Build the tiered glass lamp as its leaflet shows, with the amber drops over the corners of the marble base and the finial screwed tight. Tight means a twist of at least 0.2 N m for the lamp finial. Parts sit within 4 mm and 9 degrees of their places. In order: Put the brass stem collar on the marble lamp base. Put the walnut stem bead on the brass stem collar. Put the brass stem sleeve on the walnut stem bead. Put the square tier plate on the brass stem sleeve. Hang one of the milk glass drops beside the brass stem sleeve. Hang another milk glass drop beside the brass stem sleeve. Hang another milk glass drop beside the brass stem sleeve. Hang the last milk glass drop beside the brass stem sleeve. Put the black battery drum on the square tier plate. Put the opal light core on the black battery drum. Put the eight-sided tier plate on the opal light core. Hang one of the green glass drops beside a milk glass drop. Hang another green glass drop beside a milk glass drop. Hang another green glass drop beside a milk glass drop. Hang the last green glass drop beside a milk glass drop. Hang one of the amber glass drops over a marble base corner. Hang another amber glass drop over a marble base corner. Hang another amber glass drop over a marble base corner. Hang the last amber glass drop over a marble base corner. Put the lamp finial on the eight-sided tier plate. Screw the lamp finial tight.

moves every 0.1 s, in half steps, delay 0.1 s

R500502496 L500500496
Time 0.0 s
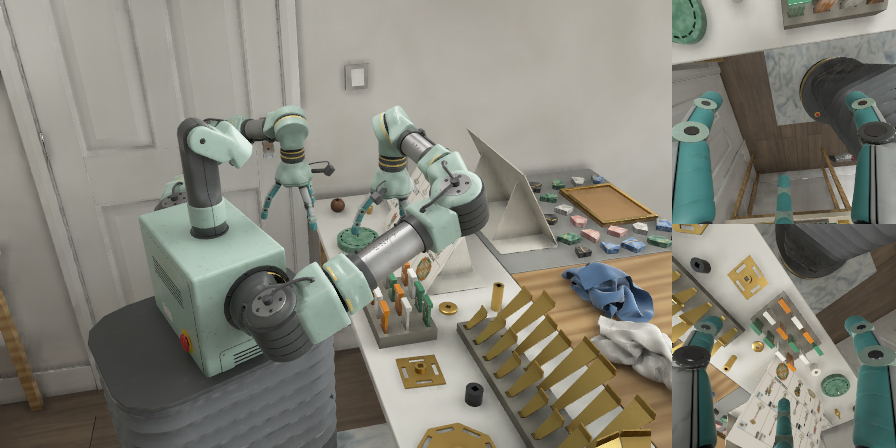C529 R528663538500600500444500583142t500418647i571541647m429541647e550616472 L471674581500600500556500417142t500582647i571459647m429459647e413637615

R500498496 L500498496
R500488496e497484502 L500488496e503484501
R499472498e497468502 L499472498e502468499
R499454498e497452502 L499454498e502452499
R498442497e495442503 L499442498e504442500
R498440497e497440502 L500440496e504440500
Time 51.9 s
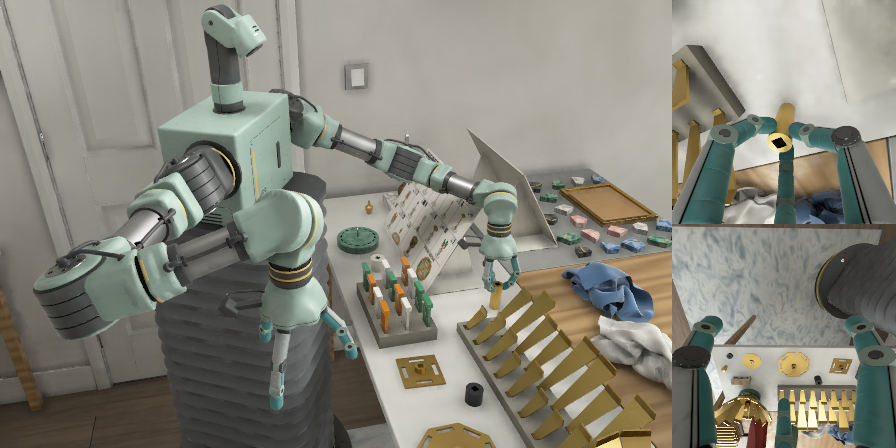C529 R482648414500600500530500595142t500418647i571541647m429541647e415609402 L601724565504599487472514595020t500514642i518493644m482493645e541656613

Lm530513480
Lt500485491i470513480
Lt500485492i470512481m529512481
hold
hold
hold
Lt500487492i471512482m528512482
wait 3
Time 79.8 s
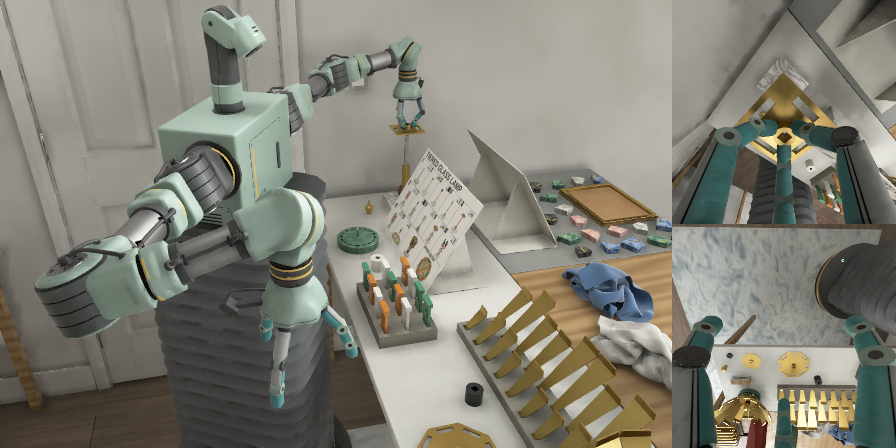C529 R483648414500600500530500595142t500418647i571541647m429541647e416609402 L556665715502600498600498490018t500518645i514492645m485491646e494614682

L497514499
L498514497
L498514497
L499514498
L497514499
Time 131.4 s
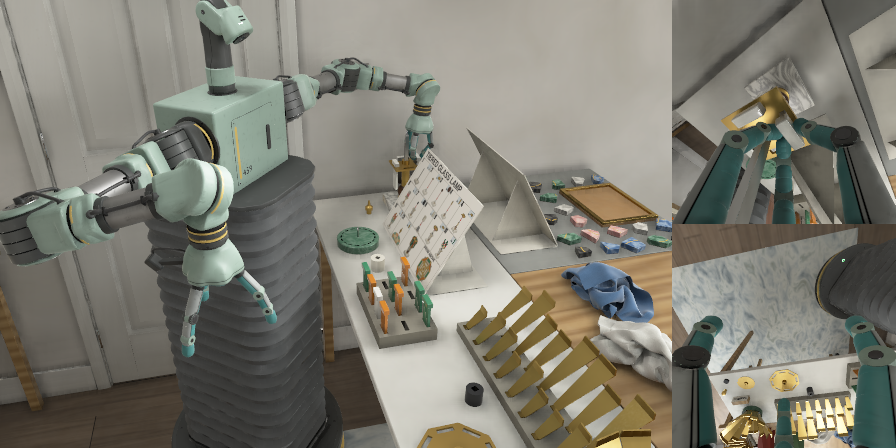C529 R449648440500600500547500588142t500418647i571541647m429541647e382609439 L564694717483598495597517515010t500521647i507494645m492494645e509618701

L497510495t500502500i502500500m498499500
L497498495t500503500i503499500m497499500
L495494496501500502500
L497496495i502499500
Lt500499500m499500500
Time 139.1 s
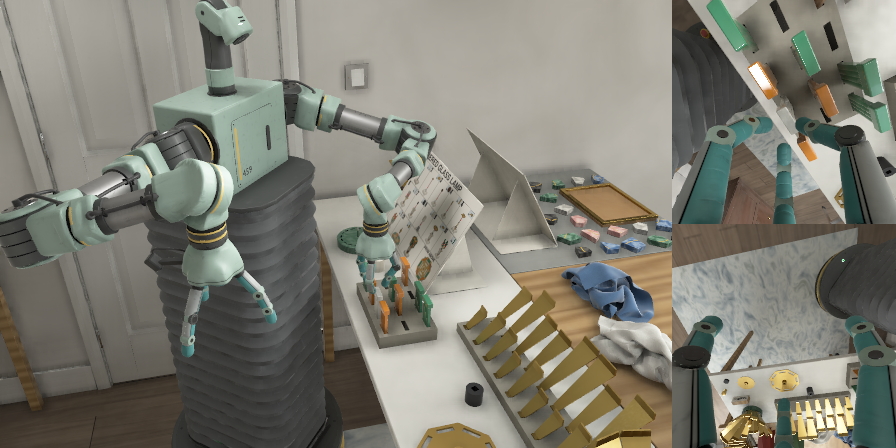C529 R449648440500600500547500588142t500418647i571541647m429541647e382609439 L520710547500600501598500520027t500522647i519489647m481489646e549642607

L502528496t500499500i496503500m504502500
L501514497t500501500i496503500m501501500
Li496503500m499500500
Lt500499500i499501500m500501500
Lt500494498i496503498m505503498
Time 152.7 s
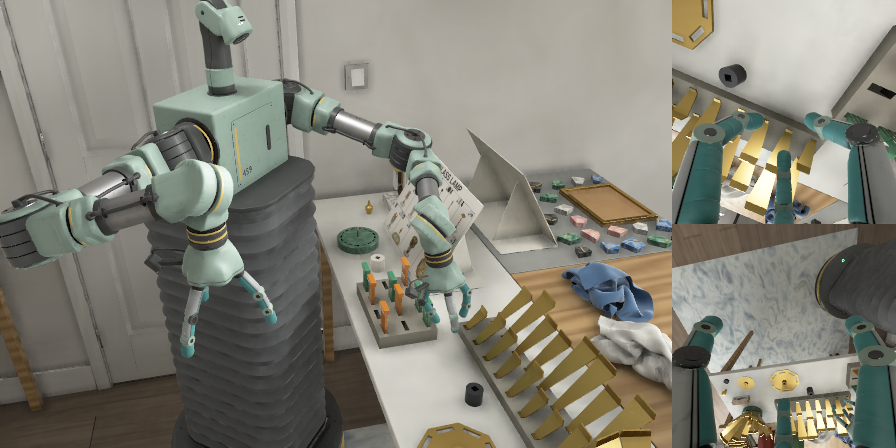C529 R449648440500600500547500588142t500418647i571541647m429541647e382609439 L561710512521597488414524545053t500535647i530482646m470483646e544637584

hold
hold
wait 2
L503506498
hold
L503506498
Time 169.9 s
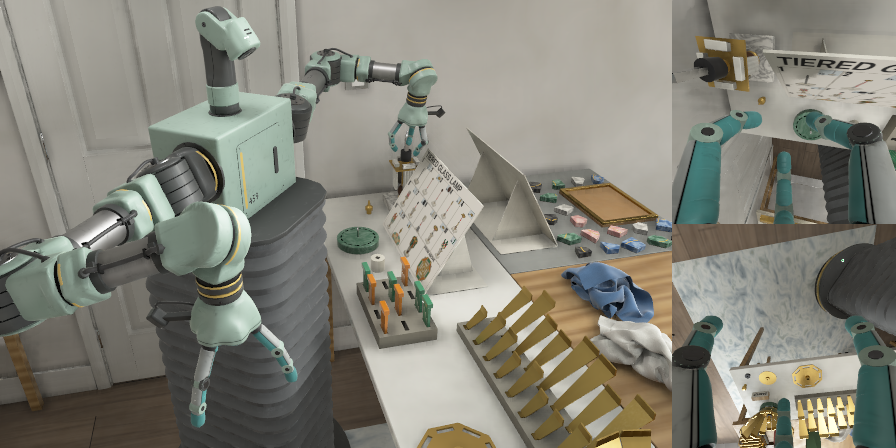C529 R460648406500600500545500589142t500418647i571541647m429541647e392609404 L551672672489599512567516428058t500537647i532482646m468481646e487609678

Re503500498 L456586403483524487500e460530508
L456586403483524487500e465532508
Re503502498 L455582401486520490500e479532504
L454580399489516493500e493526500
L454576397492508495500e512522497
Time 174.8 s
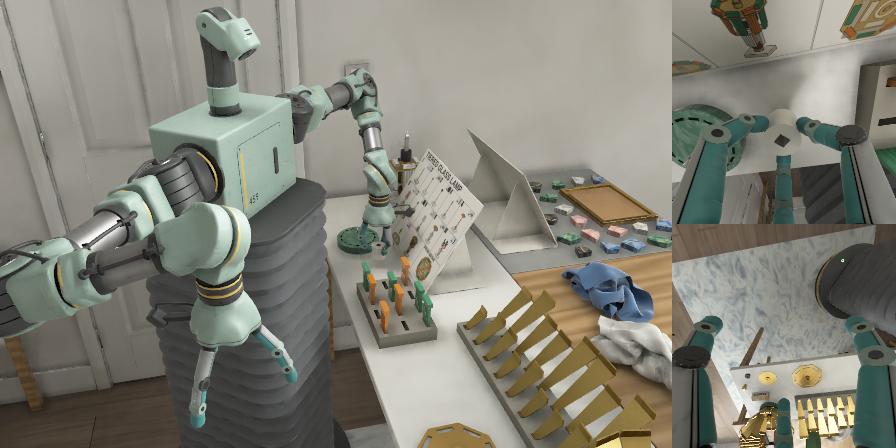C529 R460648406500600500545500589142t500418647i571541647m429541647e392610404 L527721620500600500553500415036t500524646i524486646m478487646e506617672

L525404588i482511492
L526402587500496500500t500485494i482512491m517510492
L528402586500490500500
L529402584500482500500
L529402584500476500500
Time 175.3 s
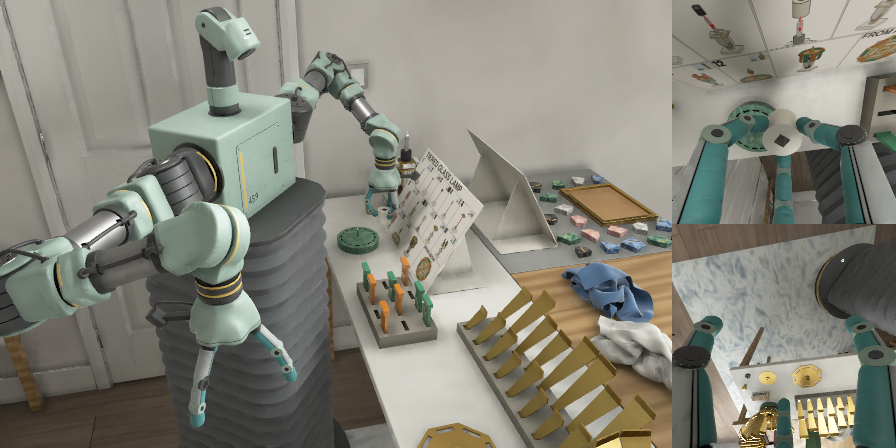C529 R460648406500600500545500589142t500418647i571541647m429541647e392610404 L533700639500600500556500417035t500524646i524486646m478487646e485606678

L529402584500474500500
L529400584500474500500
L529402584500472500500
L530402585500472500500e477472498
L528404586500472500500e488472496
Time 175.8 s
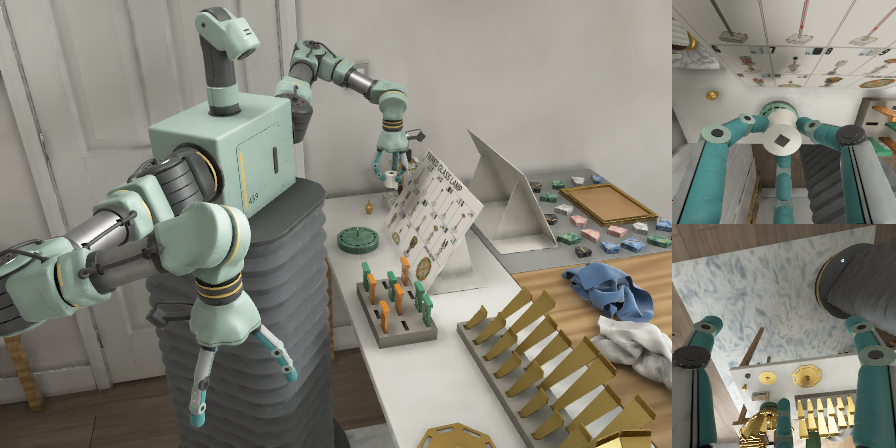C529 R460648406500600500545500589142t500418647i571541647m429541647e392610404 L540678656500600499571499430035t500524646i524486646m478487646e476599678

L529406588500472500500e497472495
L527410592500472500500e507470493
L528414598502472499500e516470492
L527422603502472499500e525472491
L527432611502472499500e534474490
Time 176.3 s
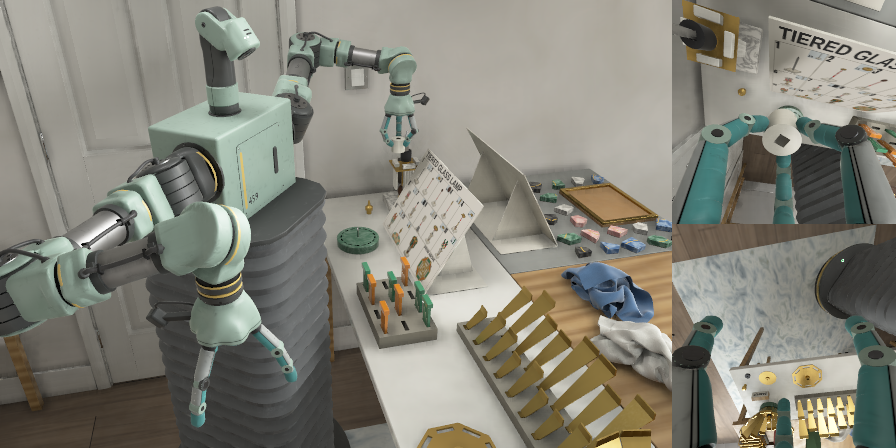C529 R460648406500600500545500589142t500418647i571541647m429541647e392610404 L546658676500600499584499446035t500524646i524486646m478487646e477593677

L526452618501472502500e545482489
L525474623501474502500e560498491
L526502625500474500500
L529528621502474499500
L525546605502474499500
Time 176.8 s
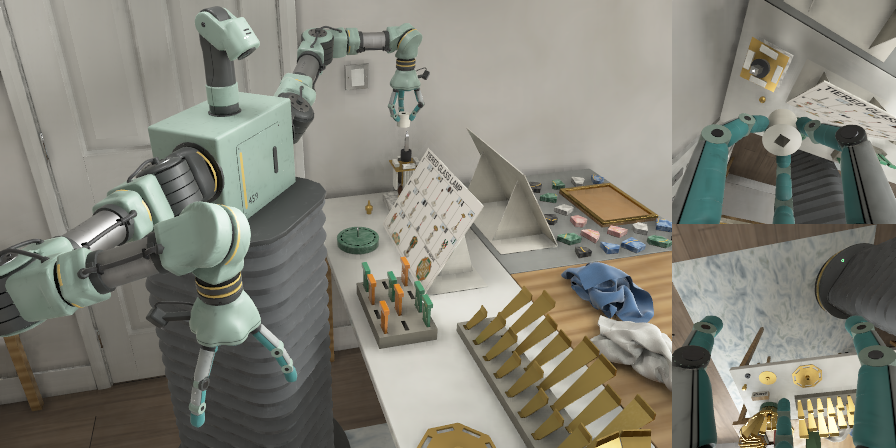C529 R460648406500600500545500589142t500418647i571541647m429541647e392609404 L553651704500600498594499465035t500524646i524486646m478487646e490594675

L522554581503478501500
L514544553503484501500
L507528526
hold
hold
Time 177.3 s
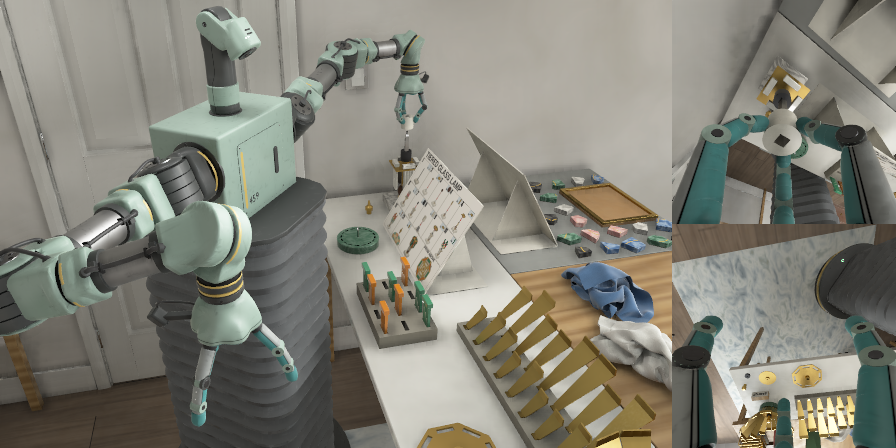C529 R460648406500600500545500589142t500418647i571541647m429541647e392609404 L557659715500600499597500476035t500524646i524486646m478487646e501601673

hold
L496500500502500499500
hold
Li481511491m516511492
hold
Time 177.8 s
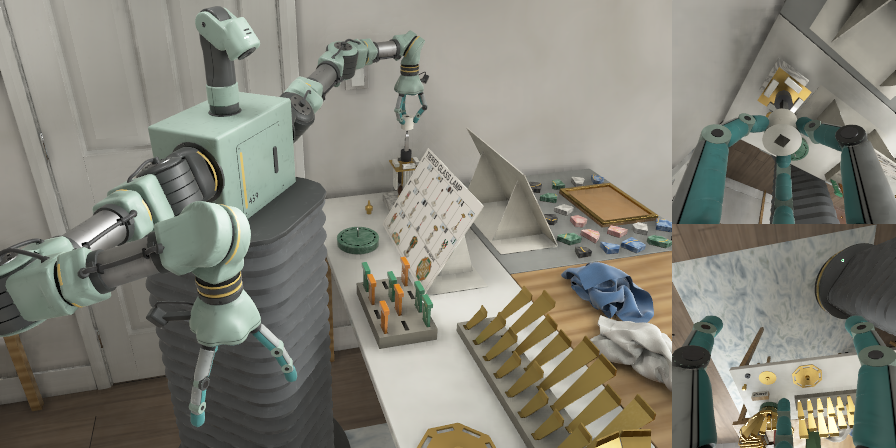C529 R460648406500600500545500589142t500418647i571541647m429541647e392609404 L557659716500600500597500476035t500524646i524486646m478487646e501601673

hold
hold
L493500497
hold
hold
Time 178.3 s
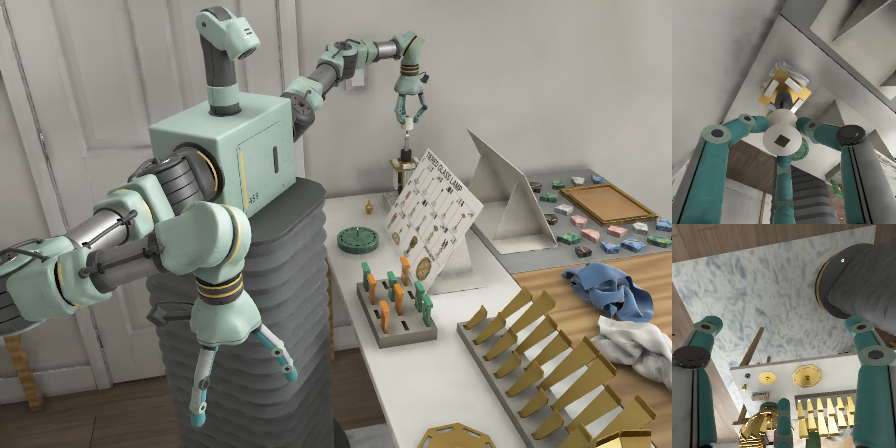C529 R460648406500600500545500589142t500418647i571541647m429541647e392609404 L557659715500600500597500476035t500524646i524486646m477487646e500600673

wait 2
L498502497
L497506495502502499500
L497510492
L497512495i482512491m517510492
L496512498
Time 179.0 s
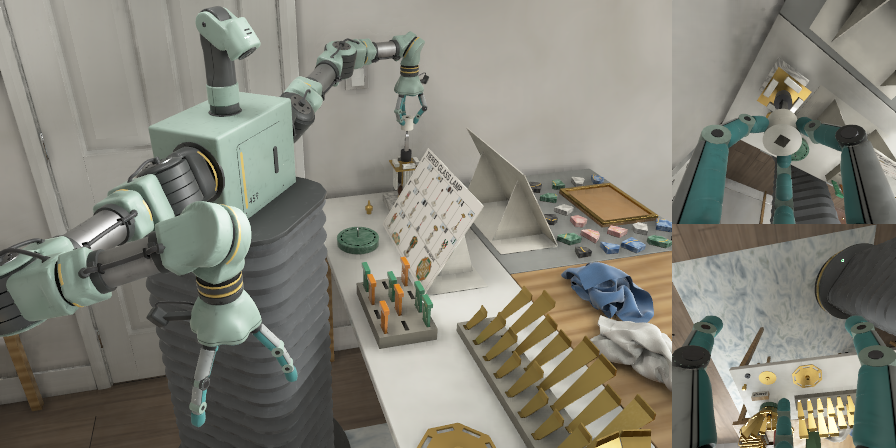C529 R460648406500600500545500589142t500418647i571541647m429541647e392609404 L557660715500600501597500475035t500524646i524486646m477487646e499600673

L496512498
L496514498
L497514499
L497514499
L497514499
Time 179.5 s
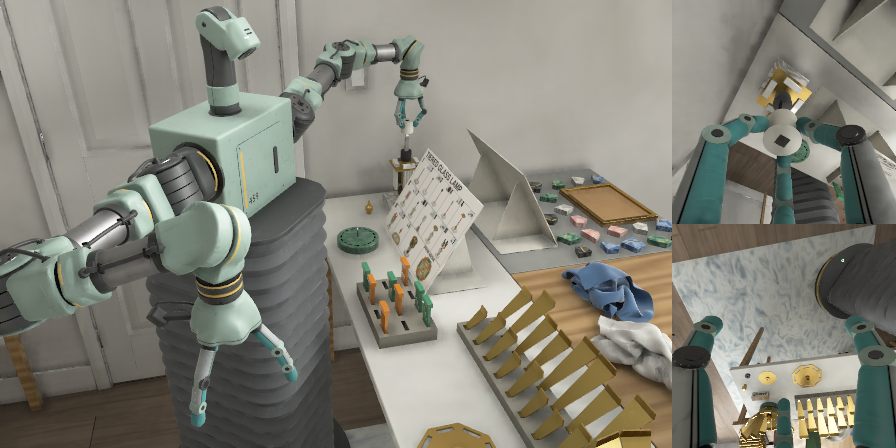C529 R460648406500600500545500589142t500418647i571541647m429541647e392609404 L557663715501600501597500475035t500524646i524486646m478487646e499601674

L496514498
L497514499
L497514499
L497514499
L496512498
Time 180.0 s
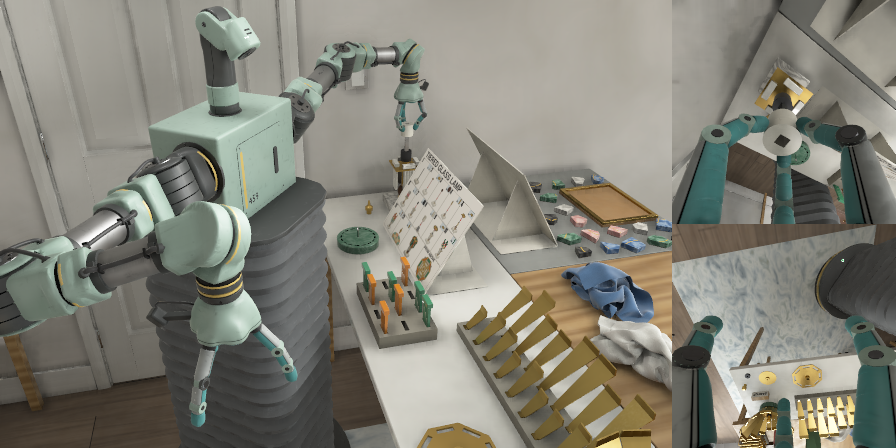C529 R460648406500600500545500589142t500418647i571541647m429541647e392609404 L557666715500600501597500475035t500524646i524486646m478487646e499602674

L496512498
L494510499
L497508499
hold
hold
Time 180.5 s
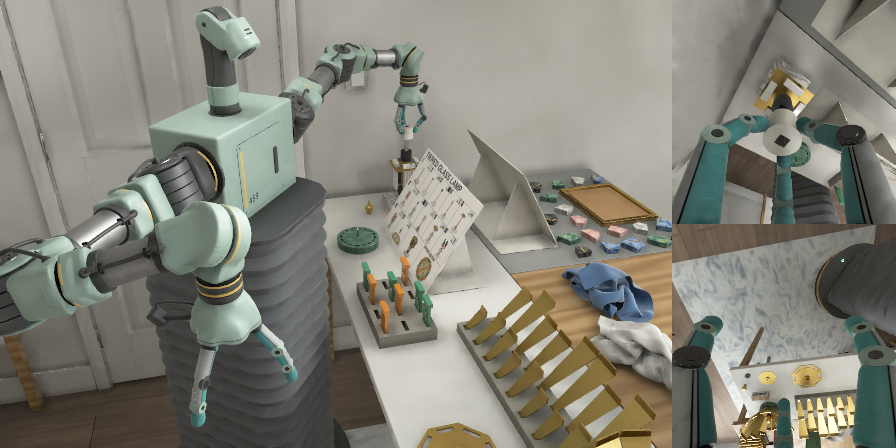C529 R460648406500600500545500589142t500418647i571541647m429541647e392609404 L557668715501600501597500475035t500524646i524486646m478487646e499603674

hold
L494516499500502500500
L494534499
L496550500
L496556500t500489496i486510494m513507495
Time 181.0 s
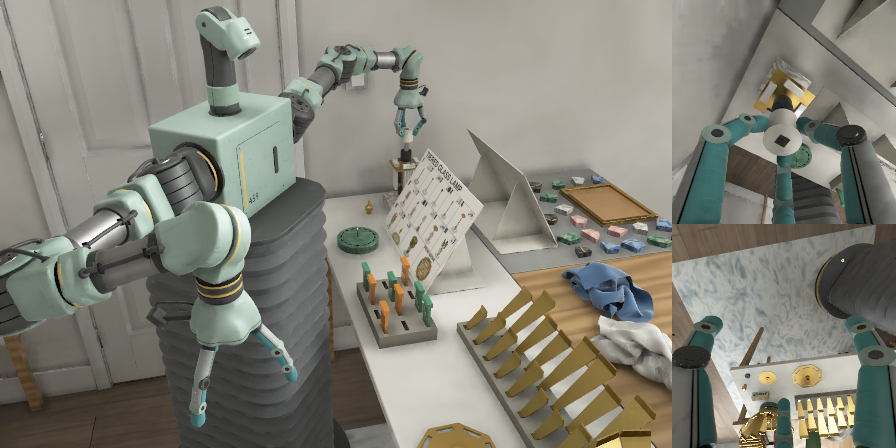C529 R460648406500600500545500589142t500418647i571541647m429541647e392609404 L557672715500600501597500474035t500524646i524486646m478487646e499605674

L496548500t500496499i495503499m504502499
L496534500502500499500t500501500i501500500m499500500
L497518499t500502500i502499500m498499500
L496508498t500503500i502498500m497498500
Lt500504500i503498500m497498500
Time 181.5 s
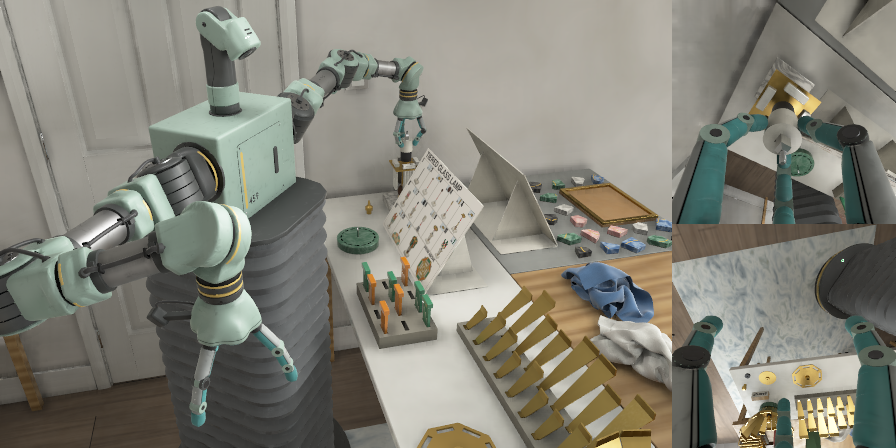C529 R460648406500600500545500589142t500418647i571541647m429541647e392609404 L557679715501600501597500474041t500527647i526485646m475486646e500607674

Lt500506500i504498500m497498500
Li502499500
Lm498499500
hold
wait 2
L497478499
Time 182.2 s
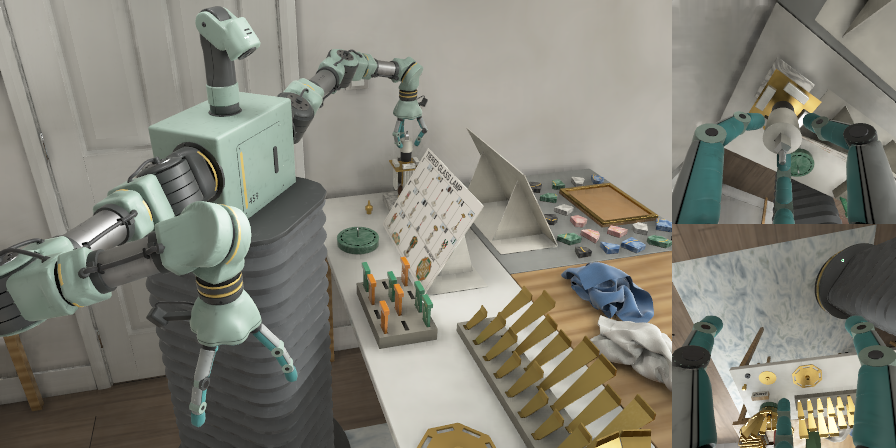C529 R460648406500600500545500589142t500418647i571541647m429541647e392609404 L556679715501600501597500474050t500533647i529483646m472484646e500607674

L497452499t500495500i497502500m503502500
L496418498i496502500m504502500e490476504
L494398494i496502500
L490400480t500497499i496502499m503502499
L486416462t500492497i491505497m509505497
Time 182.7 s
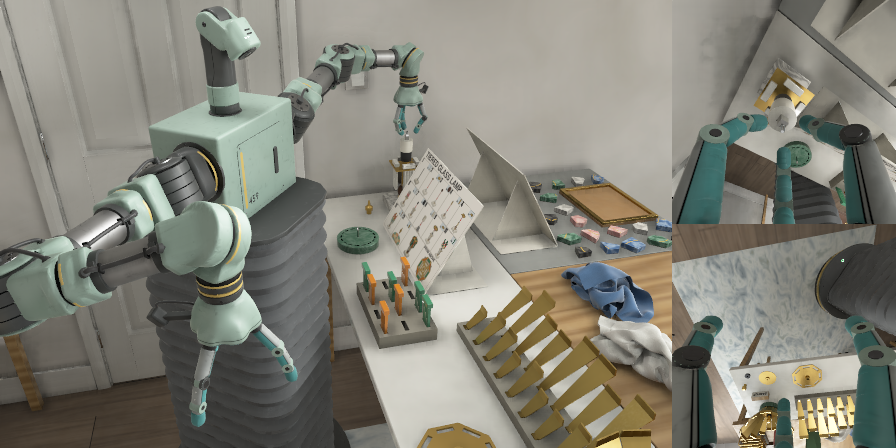C529 R460648406500600500545500589142t500418647i571541647m429541647e392609404 L556663714501600501597499474041t500528647i525485646m475486646e497601674

L479442433t500499500i499501500m500500501
L472466407t500502501m498499501
L469490383e426472511
L468508369i502499501e435488510
L474524363498500501500e450500507
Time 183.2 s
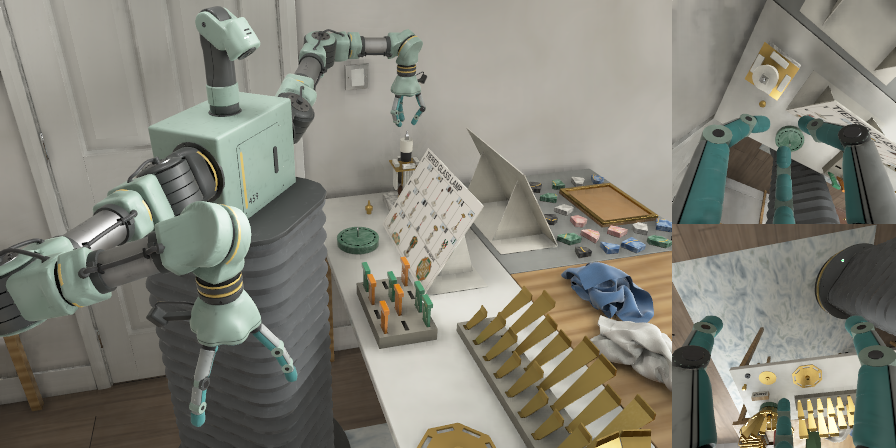C529 R460648406500600500545500589142t500418647i571541647m429541647e392610404 L551656694501600502597500474039t500528647i524487646m476486646e483594676

L476532364e467508507
L481538363
L483538364
L485540363
L488540364
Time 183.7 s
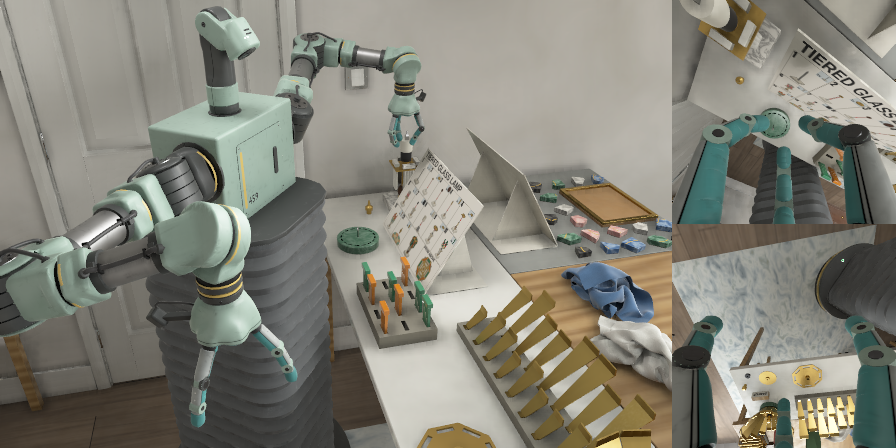C529 R460648406500600500545500589142t500418647i571541647m429541647e392609404 L548663665500600502597500474039t500528647i524486647m476486646e479596677

L491540364e536528501
L493540365e553534498
L493538365e565540495
L496538366
L498538365
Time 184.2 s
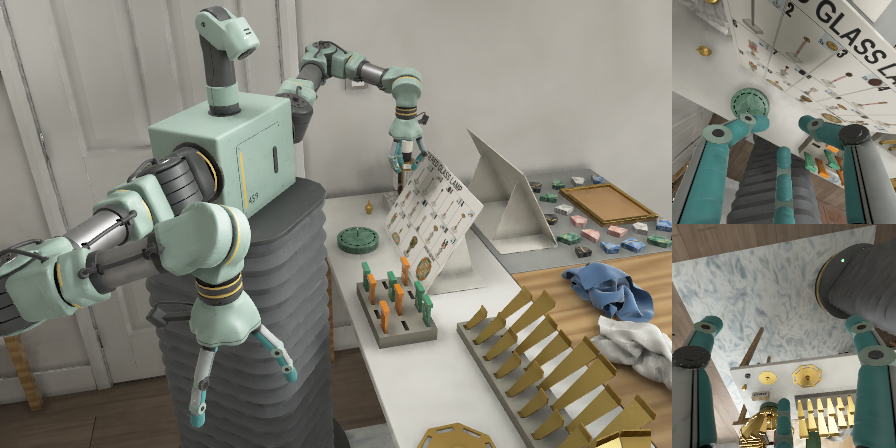C529 R460648406500600500545500589142t500418647i571541647m429541647e392609404 L546671636500600502597500474039t500528647i524486647m476486646e490603676

L500538363497500499500
L500538363
L500538363
L501538365498500501500
L501538365
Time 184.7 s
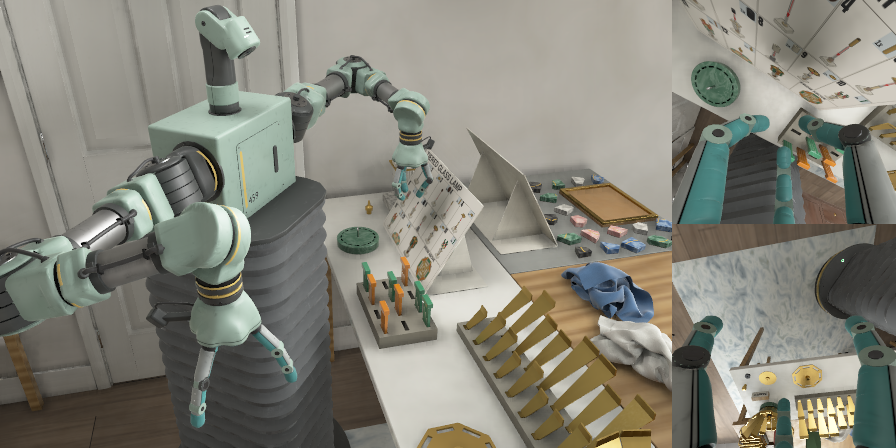C529 R460648406500600500545500589142t500418647i571541647m429541647e392609404 L547678607500600501597500474039t500528647i524486647m476486646e514613668

L501536365
L501536365
L501536365
L501538365
L500538363
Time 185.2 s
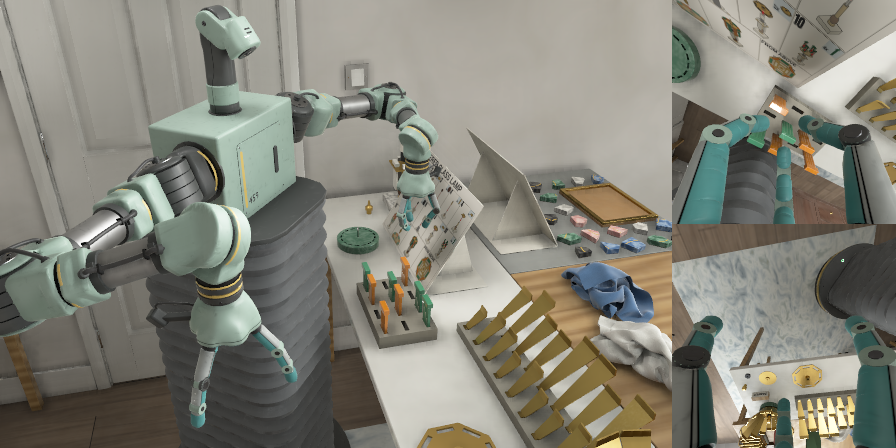C529 R460648406500600500545500589142t500418647i571541647m429541647e392609404 L548686578500600501597500474039t500528647i524486647m476486646e538628647

L498538365
L496540366
L497540367
L495542367
L495542367
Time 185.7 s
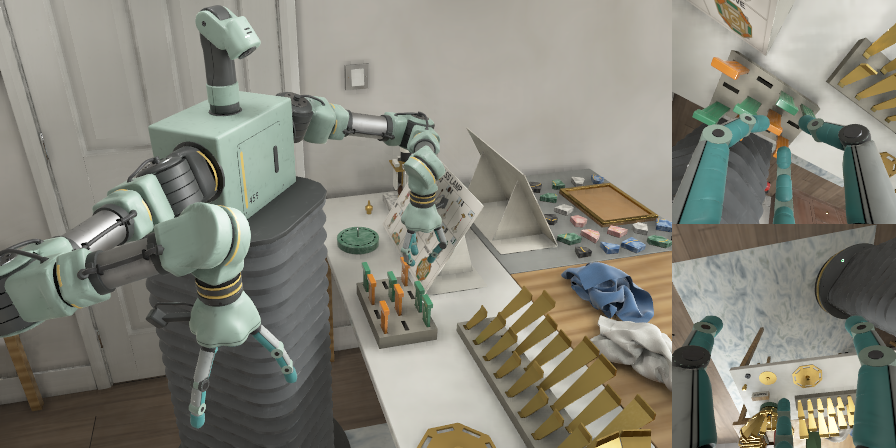C529 R460648405500600500545500589142t500418647i571541647m429541647e392609404 L547694548500600501597500474039t500528647i524486647m476486646e551640618

L493542368
L493542368
L491542369
L489544370497500499500e503514369
L489542370e497506370
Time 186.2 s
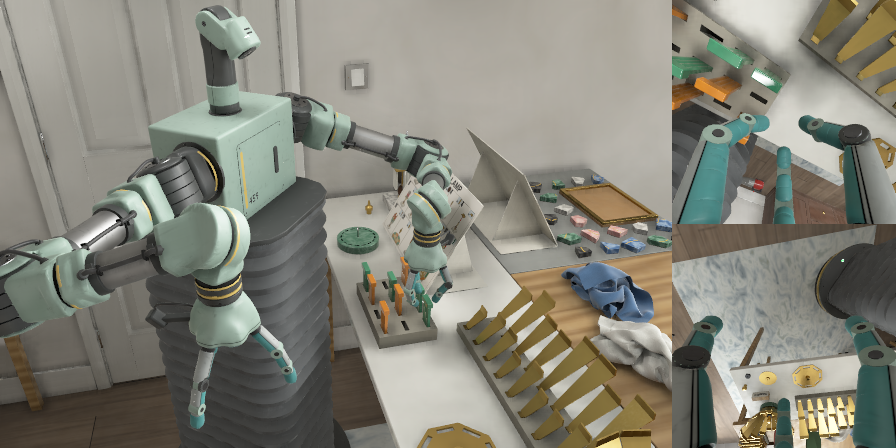C529 R460648405500600500545500589142t500418647i571541647m429541647e391609404 L546703519500600501597501474039t500528647i524486647m476486646e554647589

L491540369e492494366
L493536368e482494365
L495534371
L497526389
L499518411
